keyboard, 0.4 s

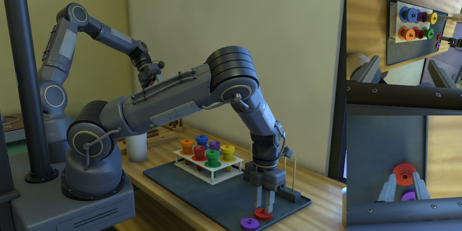R 239 541 904, 0 100 0, 59 0 -81, 30. L -70 321 1401, 38 76 -52, 45 -65 -62, 91. Base. Camera 1380, -1 28 96, 100 4 0

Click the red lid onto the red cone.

R> f10 x30
